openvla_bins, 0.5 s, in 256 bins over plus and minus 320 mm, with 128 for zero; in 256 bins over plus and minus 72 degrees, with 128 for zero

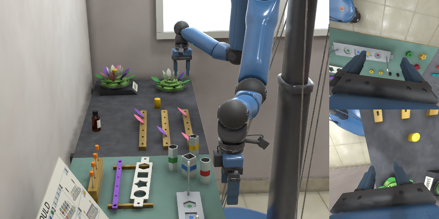R 85 -181 2279, 1 93 36, -99 5 -10, 50. L 176 216 1243, 1 92 40, 2 40 -92, 94. Base. Camera 1729, -1 -92 -40

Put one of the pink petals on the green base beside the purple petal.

125 149 80 126 55 96 134 128 128 128 128 128 128 255 128 128 128
